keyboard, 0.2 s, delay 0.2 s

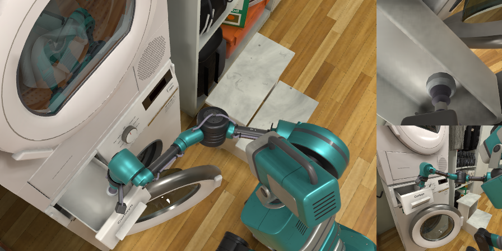R -224 1222 315, -31 94 -12, 89 33 32, 0. Camera 2008, 0 92 39, 100 0 0

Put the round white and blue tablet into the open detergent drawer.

> f7
